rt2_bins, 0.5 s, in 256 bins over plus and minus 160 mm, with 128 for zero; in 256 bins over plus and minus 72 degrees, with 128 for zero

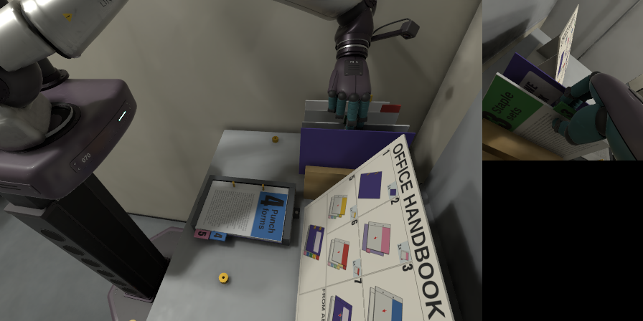R 619 194 204, 0 -21 -98, 0 -98 21, 0, tips 15 38 124, 24 53 125, 7 53 125, -10 42 57, -22 42 52. Base. Camera 535 -267 586, -25 64 -72, 97 22 -13

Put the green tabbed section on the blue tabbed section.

0 103 128 160 130 130 128 255 128 128 128 127 129 129 128 128 127 128 128 128 128 128 128 128 128 128
